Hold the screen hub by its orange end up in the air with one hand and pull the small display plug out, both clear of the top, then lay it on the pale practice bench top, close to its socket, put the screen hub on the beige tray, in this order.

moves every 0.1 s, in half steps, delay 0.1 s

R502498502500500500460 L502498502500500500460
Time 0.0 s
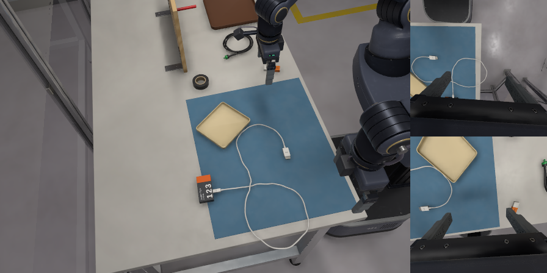C558 R532706436500600500488500599110e589612476 L565679323500600500512500401110e640603340

R500500496498498504460 L494504504500504500460
R499502484498498508460 L484510509498510502460
R497504472495496512500 L467520516498518502500
R496504462493492518500 L453528522498524502460
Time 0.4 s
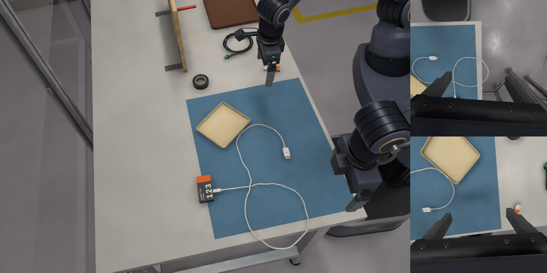C558 R531707434496600499487501599106e590612476 L562681324499600499507499400100e638603340

R492506456491490522460 L443536525496530504464
R490506451489490526460 L439538527496534504500
R490506447489490526460 L439538529496534504500
R491504446489490528500 L437538529496534504500
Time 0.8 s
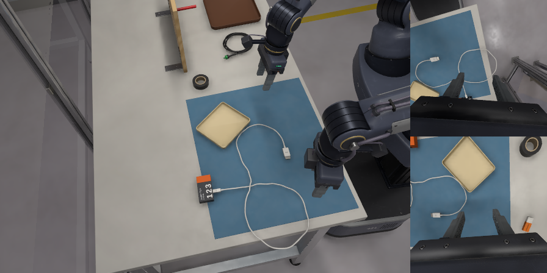C558 R529709422478597490478505597041e592610472 L547691331497600497480496402057e623607339

R491504446489490528500 L437538527496536504500
R493504446489490528500 L437538529496536504500
R493506446489490528500 L437538529496536504500
R493504444487490527500 L435538529496538504500
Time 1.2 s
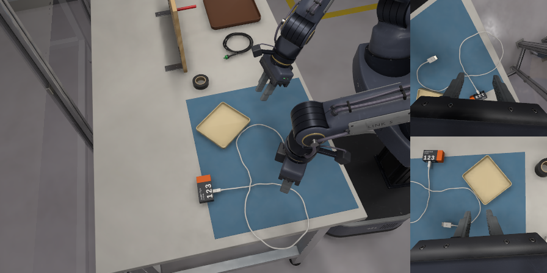C558 R526710411461590481471507595030e593609467 L535698336494600495457494410057e613612339

R493502446487490527500 L437538527496538504500
R493504444489488530500 L437540529496538506500
R493506446489488528500 L439538527496536506500
R495506446489490528500 L439536529496536504500
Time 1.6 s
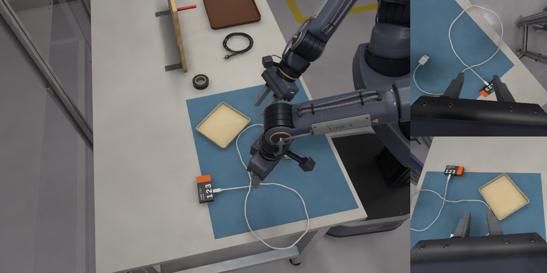C558 R524711398446578470461508592030e598608452 L520707342491599495434490426057e601620340

R495502444489490528500 L434538531496538504500
R493496446489490528500e577562359 L437538529498536504500
R492498448489490530500e566576373 L437538529496536504500
R493500444489488530500e557586391 L434540531496536506500
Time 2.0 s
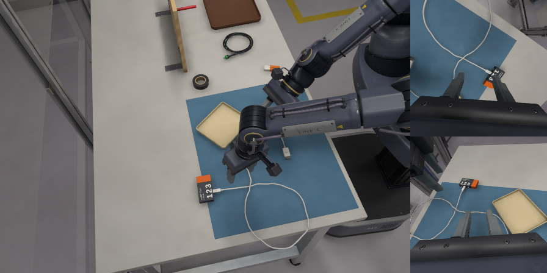C558 R522712386434563459452507588030e613616422 L506716348487599496416487448057e589630343

R492500448489490528500e544586412 L436538531496536506500
R494502450489490528500e535584430 L436538531496534504500
R496500452489492526500e529580441 L438534531496532504500
R496500458491492522500 L445532525496530504500
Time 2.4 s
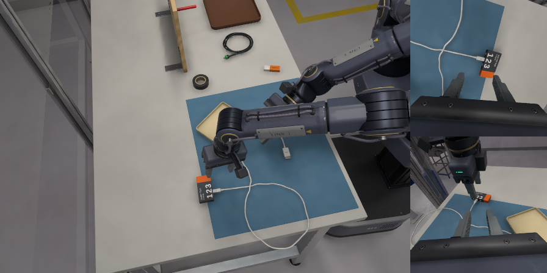C558 R521713374427545449444503583030e624634402 L491725355484599497405483472057e578645348

R500500466493494518500 L455526522498524504500
R499502478495496514500 L469520517498516504500
R501500488496498508500 L484508509498508502500
hold
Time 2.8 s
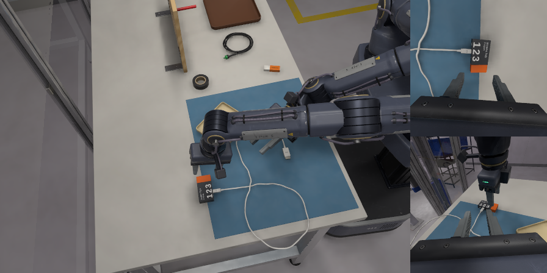C558 R520713367424534444441500581030e628647395 L482731359481598498402481488057e571658354

R502498502
hold
hold
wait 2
R502498504 L506496504
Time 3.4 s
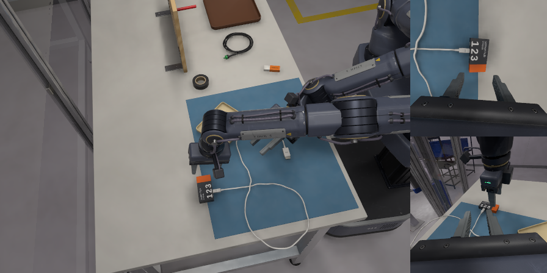C558 R520713367424533444441500581030e628648394 L482731359481598498402481489057e570660356

hold
hold
L502498502
hold
L502502502
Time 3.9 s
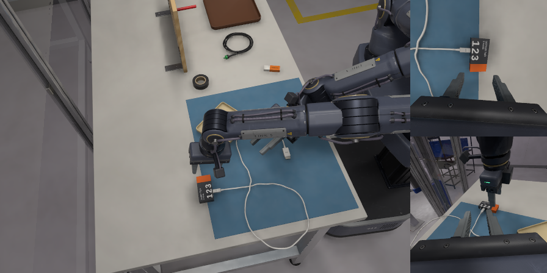C558 R520713367424533444441500581030e628648394 L482731359481598498402481489057e571659355

L498516500
L494532500500500498500
L492546500500500496500
L494550500500498496500
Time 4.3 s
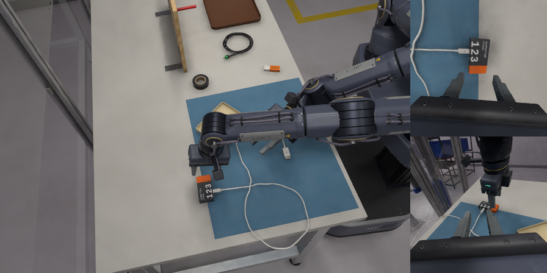C558 R520713367424533444441500581030e628648394 L481734359482598498402482489057e569663357

L496542500
L500532502500500500500
L502518502
L502510502
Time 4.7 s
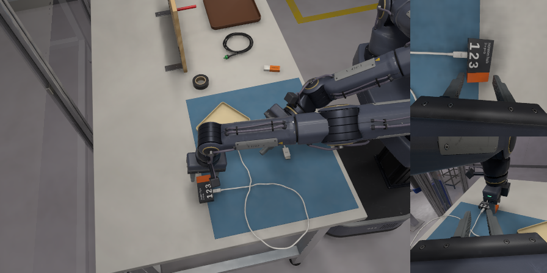C558 R520713367424533444441500581030e628648394 L480745359484599498402484488057e567676361

hold
L504500502
L504498502500500500487
hold
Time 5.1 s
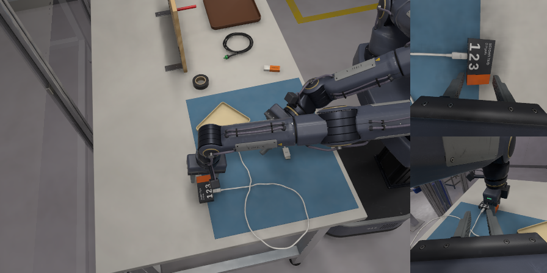C558 R520713367424533444441500581030e628648394 L480746359484599498402484488057e567677361

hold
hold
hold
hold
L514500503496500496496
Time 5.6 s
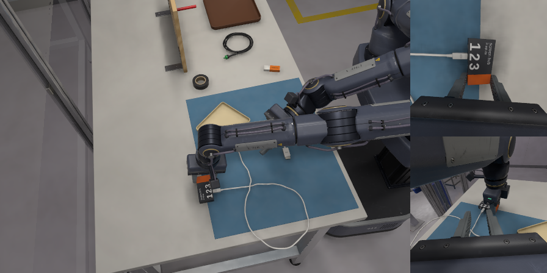C558 R520713367424533444441500581030e628648394 L480746359484599498402484488047e567677361

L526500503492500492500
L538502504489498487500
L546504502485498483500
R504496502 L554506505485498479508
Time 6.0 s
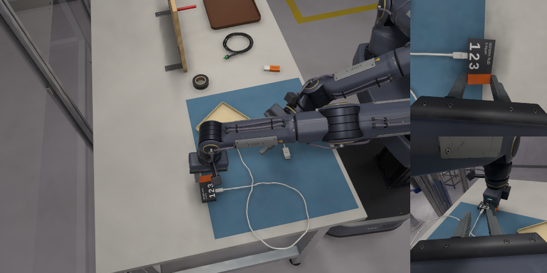C558 R520713367424533444441500581030e628648394 L484746359490599492401489488046e567671361

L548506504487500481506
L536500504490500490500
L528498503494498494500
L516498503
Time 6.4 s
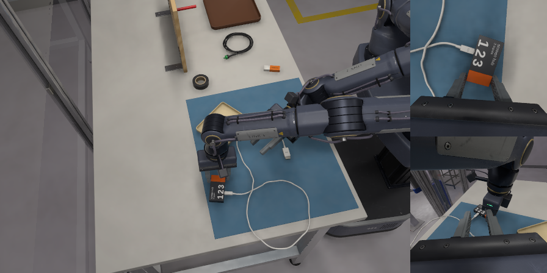C558 R520713367424533444441500581030e628647394 L493747359501599483401499488048e568667361

hold
hold
L502498502500500500490
hold
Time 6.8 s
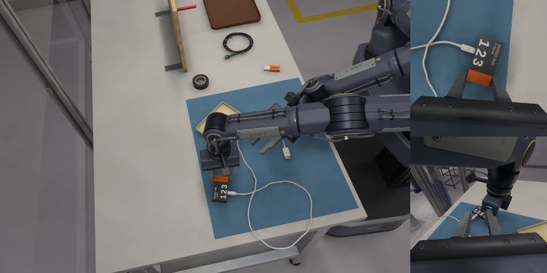C558 R520713367424533444441500581030e628647394 L494747359501598483401499487048e568666361

hold
hold
L502498502500500500510
L502498502500500500507
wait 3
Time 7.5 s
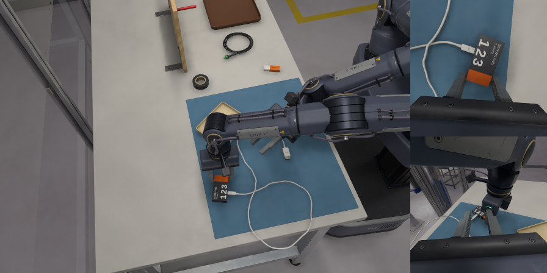C558 R520713367424533444441500581030e628647394 L494747359502599483401499487057e568666361

hold
L504498500500508500500
L504498498498522500500
L502496496498530498500
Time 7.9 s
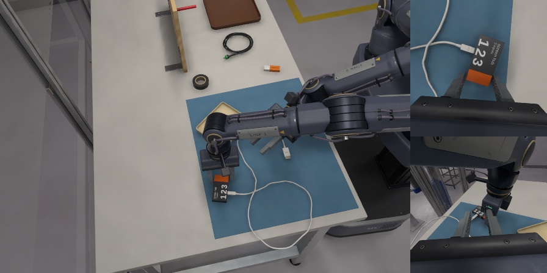C558 R520713367424533444441500581030e628647394 L494747359501598483400500492055e568665361

L502496496500532498500
L502498498500524500500
hold
L502498502500502500500
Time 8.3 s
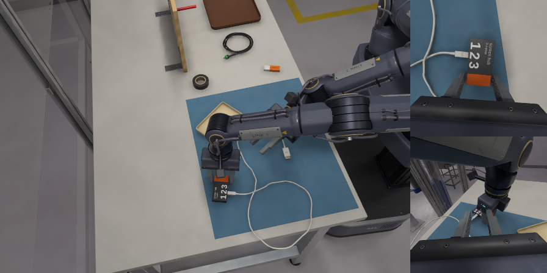C558 R520713367424533444441500581030e628647394 L494747358498598482401500511055e569663359

L502498502500500500460
L504498500500500500460
L504498500500500500460
hold
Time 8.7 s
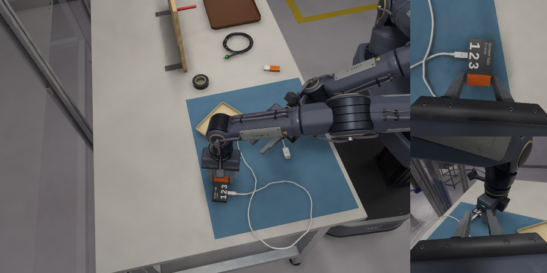C558 R520713367424533444441500581030e628647394 L494747358498598482401500512055e569663359

hold
L502498502500500500460
L502498502500500500490
L502498502500500500490
L502498502500500500490
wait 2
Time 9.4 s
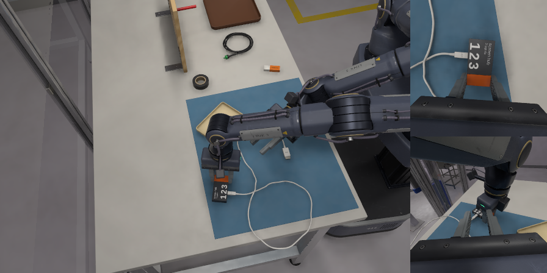C558 R520713367424533444441500581030e628647394 L494747358498598482401500512044e569663359

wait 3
Le500510492
Le501516482
Le501520478
Le501522478
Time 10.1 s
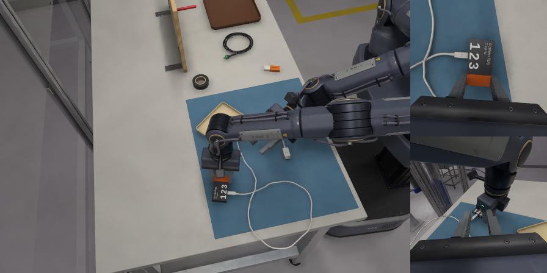C558 R520713367424533444441500581030e628647394 L494747358498598483401500512044e569664357

Le501524480
L502498502e499528482
Le501526484
Le501528484
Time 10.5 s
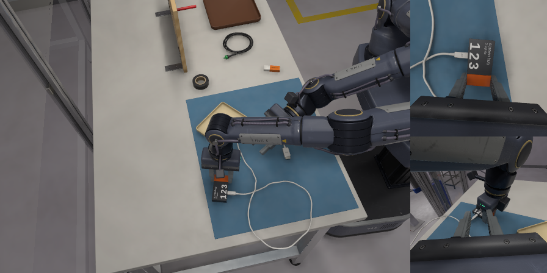C558 R520713367424533444441500581030e628647394 L494747358498598483401500512044e569670351

Le501526488
L502490502e502516492
L502474502e502500496
L502454502498496502500
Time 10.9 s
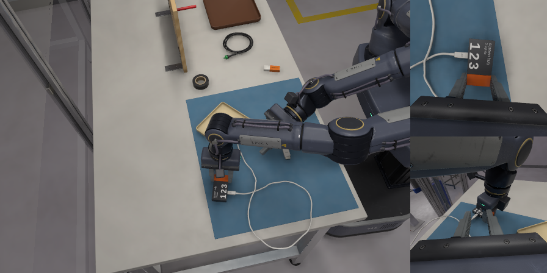C558 R520713367424533444441500581030e628647394 L494744358498598483401500512044e570673348

L498438502498490506500
L496442502498482510500
L494458500497476514500
L492468502497474516500
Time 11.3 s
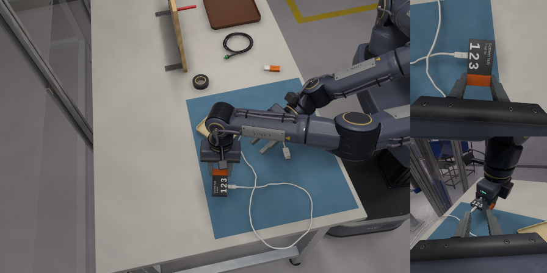C558 R520713367424533444441500581030e628647394 L493733358493598480400493499044e571665347

L492468500497474516500
L492470500497472516500
L492470500495472516500
R494502496500502500500 L492470502495472516500
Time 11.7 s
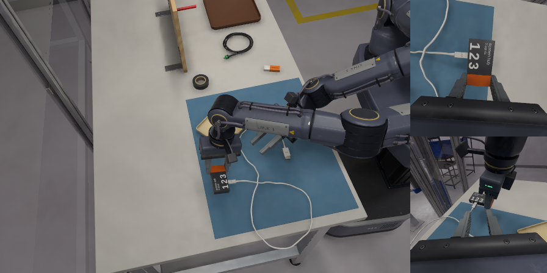C558 R520713367424533444441500581030e628647394 L491728358487596477403483481044e572661346

R483506483500506500500 L492470502497472516500e502490502
R469510471500510500500 L494472498497474516500
R456516458500512500500 L494472498497476514500
R458516458500512500500 L496476500497480512500
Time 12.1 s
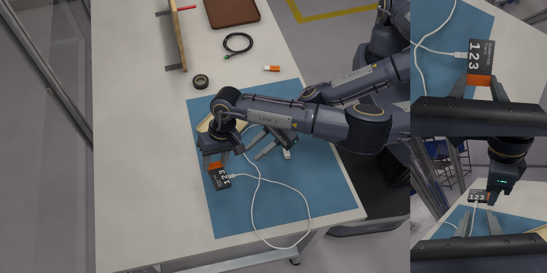C558 R514715362421533448445500584030e627651393 L489722357481594472412471463044e573658347

R469510469500512500500 L498484502498484508500
R483504483 L500490502498492504500
R494500494
hold
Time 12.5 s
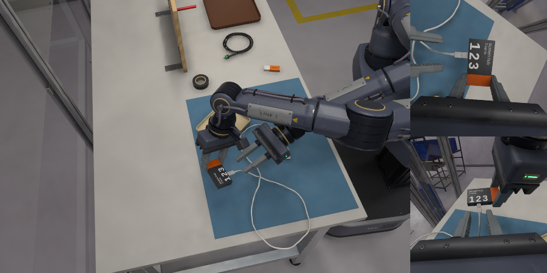C558 R508717355418534454451500587030e623657392 L488719357479593469418466455044e573656348

hold
hold
hold
R490502498500502500500
R480506493e474510503
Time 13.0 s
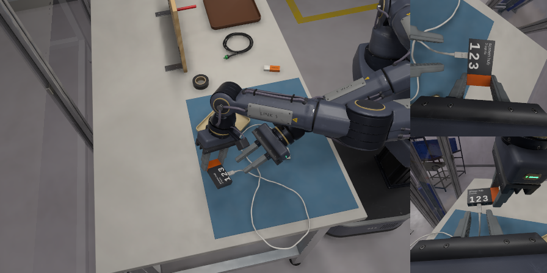C558 R507717355418534454451500587030e623658392 L488719357479593469417466455044e573656348

R474508489498502500500e468516503
R477508487e472516503 L502496502
R482506491
R488504495
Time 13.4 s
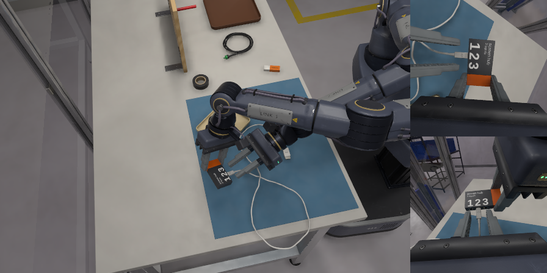C558 R502719352417533454452501588030e618660392 L488719357479593469417466455044e573656348

R494500498
R500498500
hold
R502498502500500500470
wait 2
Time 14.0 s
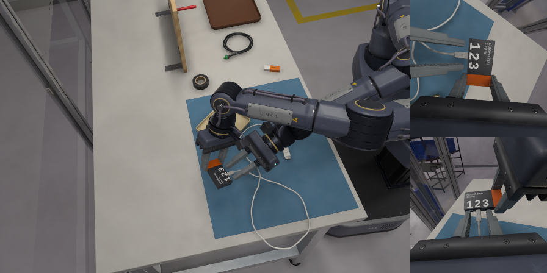C558 R501720352417533455452501588030e616661392 L488719357479593469417466455044e573656348

hold
hold
hold
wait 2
R506500504
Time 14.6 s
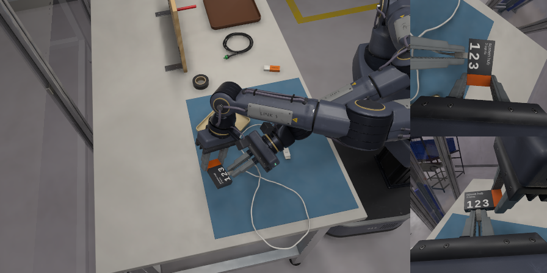C558 R501720352417533454452501588010e616661392 L488719357479593469417466455044e573656348

R510502506
R514502509
R518504511 L498496500498500502500
R521508513e510496498
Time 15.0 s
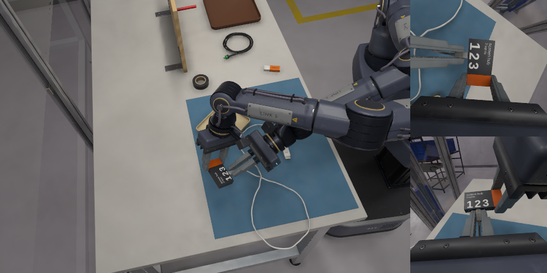C558 R502720352417533454452501588010e617662392 L489719357481593469418467454044e573656348

R525508515e510488500
R523506513500500500500e508490500
R520506511e506494500
R514504509e504496500
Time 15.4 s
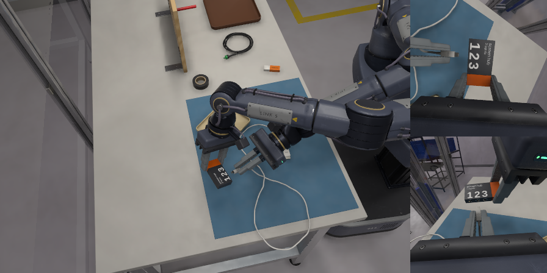C558 R507723355417533455452500588010e621660392 L488719357479592468418466455044e573656348

hold
hold
hold
R494508508502502496500 L504494498500506498500
R487516515504504490500 L506490490500514496500
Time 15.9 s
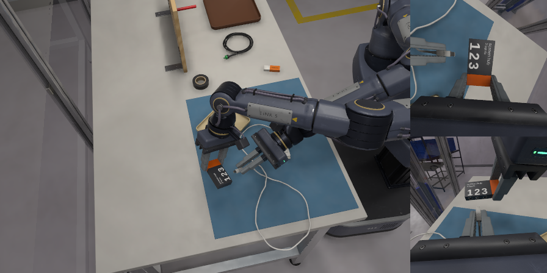C558 R507723355417533455452501588010e621660392 L488719357479592468418466455044e573656348

R481524521507506484500 L509484480502520496500
R473532525511508478500 L513478475502526494500
R463536526511510476500 L513476471500530492500
R453538528511510476500 L513474471500532490500
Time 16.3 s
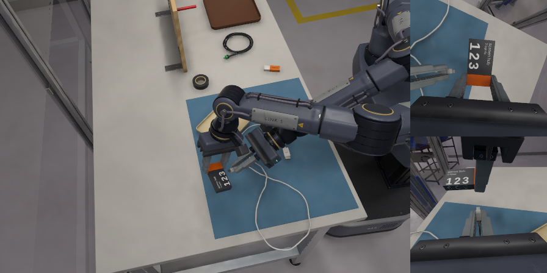C558 R501730360420547462457501590010e607654397 L490716352478594473409470470044e577652341

R443534525509508478500 L513476473500532490500
R433528523509506482500 L513478475500532492500
R427522517507504486500 L511482478500532492500
R425518513505504488500 L509486484502530490500
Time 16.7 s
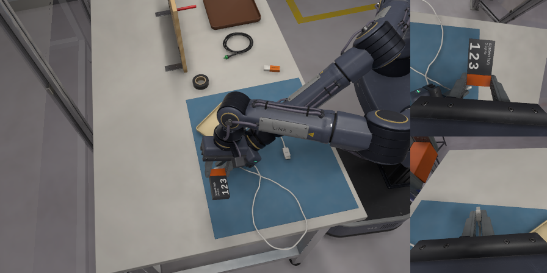C558 R490737364426560470463500593010e592655406 L492712346478595478403476490044e580651336

R427518513504504492500 L506490490502528492500
R433518511502504494500 L506492494500528492500
R454520506500502494500 L506492496500528492500
R470522505 L504494500500524494500
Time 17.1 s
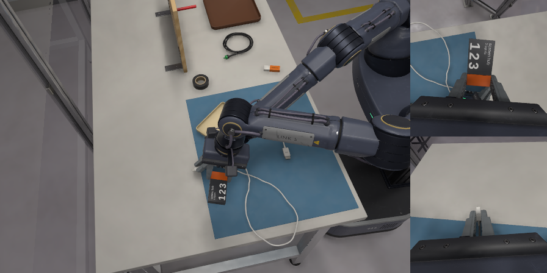C558 R472742367430567475466500594010e573670419 L493709343481597485403483515044e581651334

R486518503500500500500 L504496500500518496500
R496512502 L504498502500512496500
R502504502 L504498502500506498500
hold
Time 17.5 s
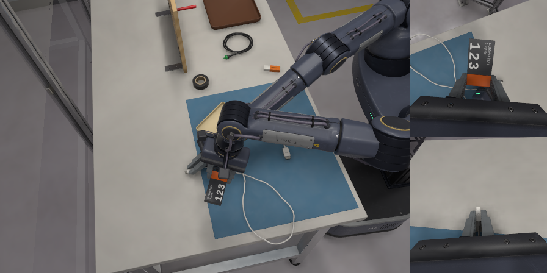C558 R469746367431568475466500594010e572676420 L493709343482598488405486526044e581651334

hold
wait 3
R504496500
hold
R504496502
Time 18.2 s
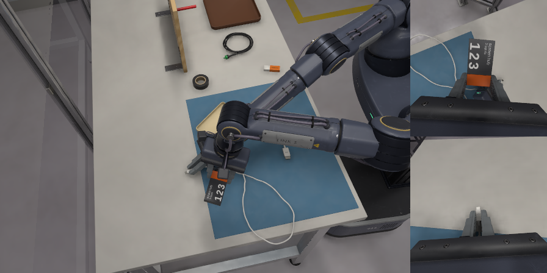C558 R469746367431567475466500594010e572676420 L493709343482598488405486527044e581652334

hold
hold
R504498502500500500520
hold
hold
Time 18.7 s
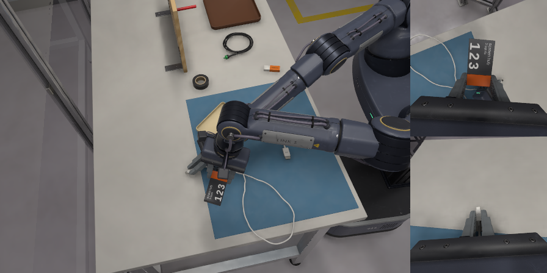C558 R469746367431568475466500594010e572676420 L493709343482598488405486527044e581652334

hold
hold
hold
hold
hold
